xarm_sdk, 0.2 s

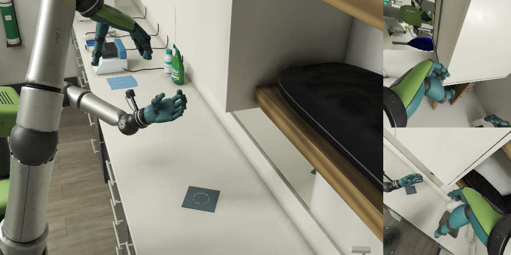R 360 -153 1666, 0 0 -100, 100 0 0, 96, tips 15 -12 123, 21 106 124, 4 106 125, -13 107 122, -28 104 102. L 562 15 1438, -4 -65 76, -99 13 6, 38, tips 15 -21 124, 21 -73 125, 4 -74 125, -12 -74 122, -27 -76 109. Camera 70 -1073 2072, 39 75 -53, 89 -45 1
right.set_servo_cartesian([359.8, -152.6, 1665.7, 179.8, 0.0, 90.0])
right.set_gripper_position(850)
right.move_thumb(14.9, -12.0, 123.1)
right.move_index(21.1, 105.6, 124.2)
right.move_middle(3.9, 106.3, 125.3)
right.move_ring(-12.6, 106.7, 121.6)
right.move_little(-28.1, 104.3, 102.2)
left.set_servo_cartesian([562.1, 14.5, 1438.0, 4.3, -40.5, 79.9])
left.set_gripper_position(333)
left.move_thumb(14.7, -20.8, 124.3)
left.move_index(21.0, -73.2, 125.4)
left.move_middle(4.0, -73.6, 125.4)
left.move_ring(-12.5, -73.7, 121.6)
left.move_little(-27.4, -75.8, 109.4)

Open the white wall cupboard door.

right.set_servo_cartesian([359.4, -152.5, 1665.8, 179.8, 0.0, 90.0])
left.set_servo_cartesian([594.5, -2.9, 1418.5, 3.9, -23.8, 80.1])
left.set_gripper_position(334)
left.move_thumb(14.7, -20.5, 124.3)
left.move_index(21.0, -73.1, 125.8)
left.move_middle(4.1, -73.8, 125.5)
left.move_ring(-12.5, -73.6, 121.7)
left.move_little(-27.3, -75.7, 109.4)
